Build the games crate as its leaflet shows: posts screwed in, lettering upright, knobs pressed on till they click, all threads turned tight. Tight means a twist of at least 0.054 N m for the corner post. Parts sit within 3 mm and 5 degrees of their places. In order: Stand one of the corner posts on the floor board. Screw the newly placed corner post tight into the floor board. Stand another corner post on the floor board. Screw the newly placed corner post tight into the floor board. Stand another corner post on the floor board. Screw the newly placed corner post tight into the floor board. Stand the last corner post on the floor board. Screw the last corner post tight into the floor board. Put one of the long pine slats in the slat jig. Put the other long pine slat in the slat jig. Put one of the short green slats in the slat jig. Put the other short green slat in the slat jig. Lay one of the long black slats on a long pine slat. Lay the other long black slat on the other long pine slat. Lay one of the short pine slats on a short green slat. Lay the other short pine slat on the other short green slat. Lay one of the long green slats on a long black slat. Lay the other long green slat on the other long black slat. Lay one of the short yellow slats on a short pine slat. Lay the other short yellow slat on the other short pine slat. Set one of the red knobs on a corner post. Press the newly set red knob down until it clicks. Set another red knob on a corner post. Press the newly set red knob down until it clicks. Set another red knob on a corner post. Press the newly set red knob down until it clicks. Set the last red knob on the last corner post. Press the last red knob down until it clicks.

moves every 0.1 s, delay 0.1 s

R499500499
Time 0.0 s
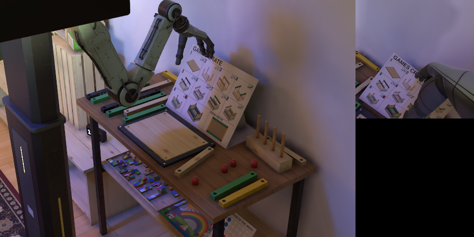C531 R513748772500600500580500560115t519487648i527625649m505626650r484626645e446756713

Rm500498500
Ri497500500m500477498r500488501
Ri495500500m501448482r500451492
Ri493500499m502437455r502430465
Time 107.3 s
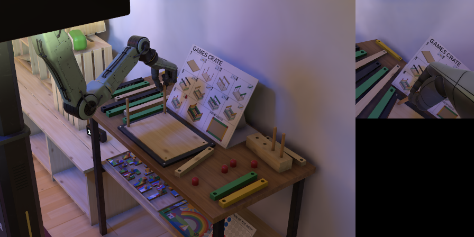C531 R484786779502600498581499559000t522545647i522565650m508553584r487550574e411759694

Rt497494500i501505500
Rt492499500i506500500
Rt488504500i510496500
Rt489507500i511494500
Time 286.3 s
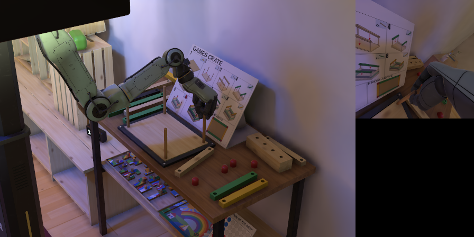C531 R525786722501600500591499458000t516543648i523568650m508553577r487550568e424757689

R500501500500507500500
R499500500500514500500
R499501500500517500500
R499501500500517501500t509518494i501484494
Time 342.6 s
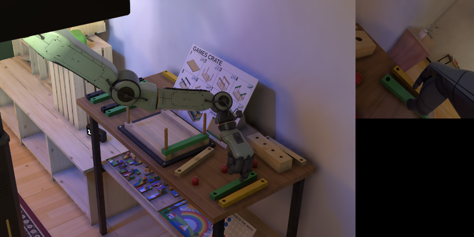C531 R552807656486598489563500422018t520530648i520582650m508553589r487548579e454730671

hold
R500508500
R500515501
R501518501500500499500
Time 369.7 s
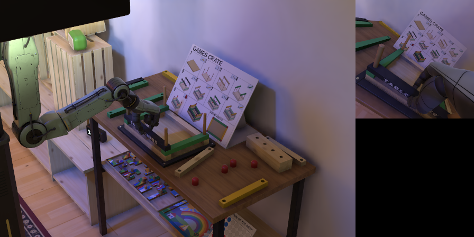C531 R468803723501600502582498557009t520536648i521575650m508554576r487551567e373763657

hold
Rt504518495i503482494
Rt501507498i501493498
Rt500499500i499500500
Ri500501500
R500502500t500499500
Ri500501500
Rt500498500i499502500
Rt500495500i499505500m500499503r500499503
Rm500496505r500499506
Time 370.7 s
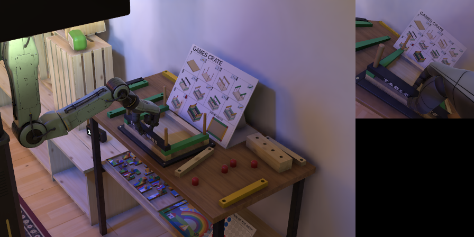C531 R468803723501600502582498557013t520534649i521578650m508554576r487551567e373763657

Rt500498500m500499505r500499506
Rm500499508r500499507
Rm499501507r500499506
Rm499500506r500499505
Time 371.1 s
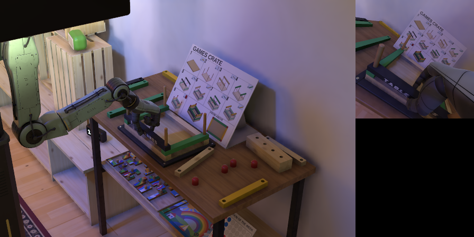C531 R468803723501600502582498557018t520530649i520583650m508552583r487550575e373763657

hold
Rm500501502
hold
hold
R500491500t500501500i500497500m500500501
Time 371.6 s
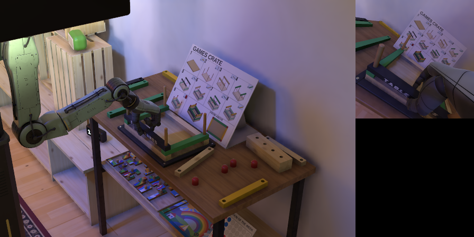C531 R468803723501600502582498557018t520530649i520583650m508553589r487549579e373763657

R500480502499499500500t500506499i500493499m500500499r500500499
R502471511498494499500t500501500i500498500m500500501r500499500
R502468522498489499500t500501500
R499474536497486499500t500499500i500502500m500500501r500500501
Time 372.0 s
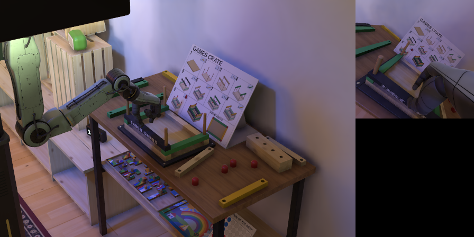C531 R468793726503600500578498562014t520533648i520579650m508552589r487548579e376764658

R495484546497484498500
R492493549497483498500
R489498549498482498500
R487502548499482497500
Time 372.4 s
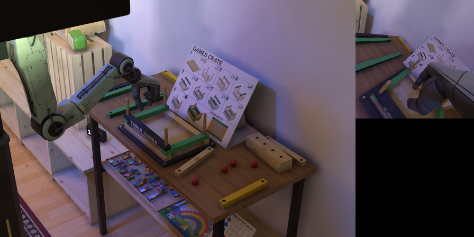C531 R466786746506600496561499579015t520532648i521580650m508553590r487548580e387763667

R487505546499483497500
R487507546499483497500
R486508545499482497500
R485509544499482497500
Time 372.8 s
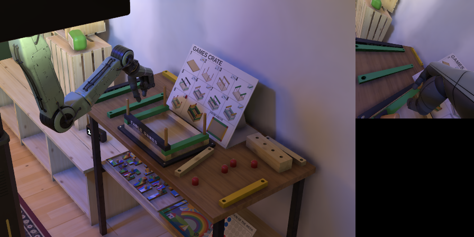C531 R461788766512599495537500593015t520532648i521580650m508553590r487549580e394761676

R485509543500483497500
R484510542500483497500
R483511542500483497500
R483512541501483496500
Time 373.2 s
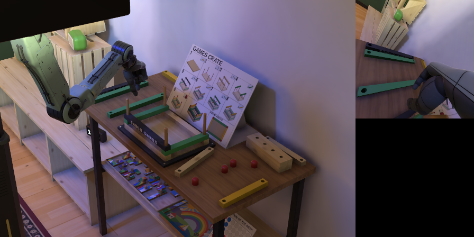C531 R454792785518598497512501599015t520532648i521580650m508553590r487549580e398759687

R482513541501482496500
R482513541501482497500
R480513541502483497500
R479514540502483497500
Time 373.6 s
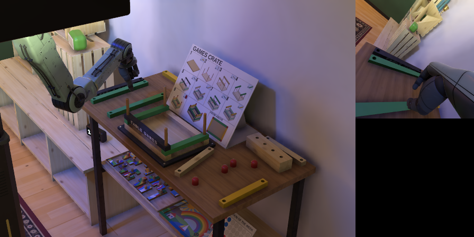C531 R446796804524597502485501599015t520532648i521580650m508553590r487549580e401754698

R478515540502483497500
R476515541502483497500
R474516540502483497500
R474515537503484497500
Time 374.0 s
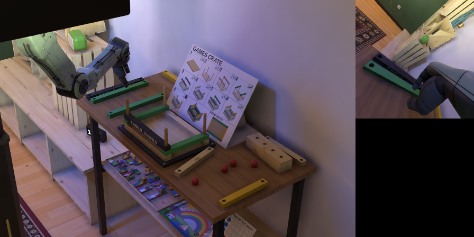C531 R436802823527596510460502592015t520532648i521580650m508553590r487549580e402748710

R474514532503485497500
R478512523502489498500
R485508515502493499500
R492505507
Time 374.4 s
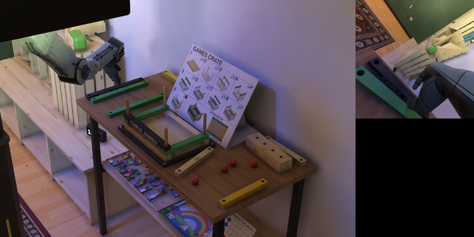C531 R426807835528594518443502582015t520532648i521580650m508553590r487549580e402740722

hold
hold
hold
R502507500501499500500
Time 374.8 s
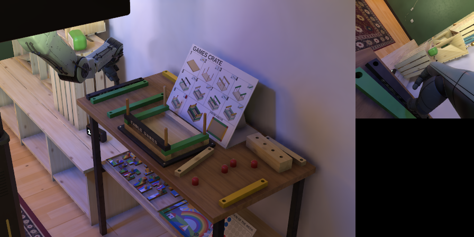C531 R424808837528594519442501581015t520532648i521580650m508553590r487549580e402739724

R504513501
R503513500
R501510500
R499508501
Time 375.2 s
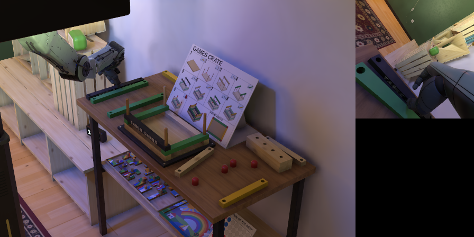C531 R425812837528594520441500581015t520532648i521580650m508553590r487549580e403737725

R498506503
R498506503t500499501
R498507503
R499509502500500501500
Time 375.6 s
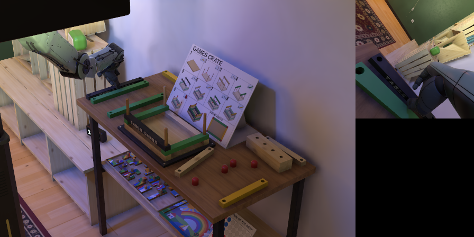C531 R425814838528594520441500581016t519531649i521580650m508553590r487549580e403736726

R499508502
R500505501
hold
hold
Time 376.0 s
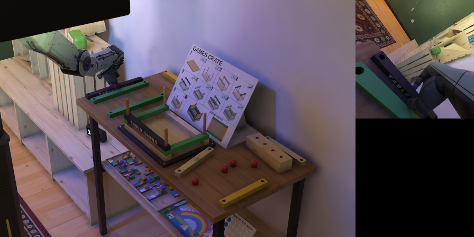C531 R424817838527594520441500581015t519532649i521580650m508553590r487549580e404734728

Rt500505499i500497500
Rt500507499i500495500
Rt500506500i500495500
Rt500499500i500499500
Rt501507498i502491498m500500498r500500498
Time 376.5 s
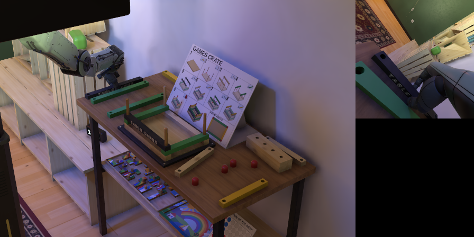C531 R424817838527594520441500581010t519536649i520578650m508552590r487549580e404734728

Rt502516495i503483495m500499496r500500496
Rt502523492i503478492
Rt502522493i503479492m500500496r500500496
Rt502522493i504478492m500500496r500500497
